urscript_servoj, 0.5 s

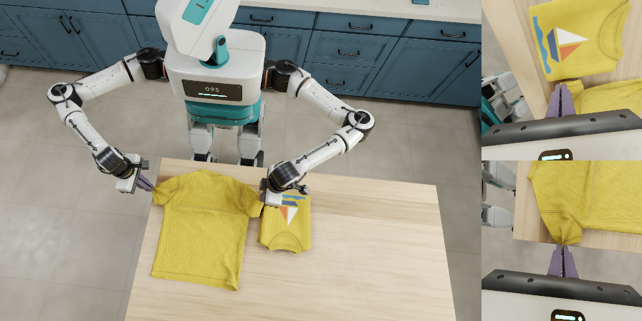R joints 94 56 -90 107 100 -84 -38, 445 -218 51, 0 19 -98, 100 -2 0, 4. L joints 98 55 -90 106 103 -87 140, 445 216 81, 0 -17 -98, 100 -3 0, 3. Torso joints 315. Base. Camera 771 170 1155, -40 -5 -92, -11 99 0
servoj([1.6392, 0.9767, -1.5755, 1.8613, 1.7436, -1.4618, -0.6690]) # right
rq_move(248) # right
servoj([1.7158, 0.9521, -1.5770, 1.8473, 1.7921, -1.5205, 2.4466]) # left
rq_move(249) # left
set_torso([0.315])
set_base([0.000, 0.000, 0.0000])

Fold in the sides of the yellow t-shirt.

servoj([1.6139, 0.9973, -1.5743, 1.8636, 1.7433, -1.4242, -0.6841]) # right
rq_move(253) # right
servoj([1.7911, 0.8547, -1.5781, 1.8328, 1.8416, -1.5488, 2.5293]) # left
rq_move(253) # left
set_base([0.000, 0.000, -0.0001])
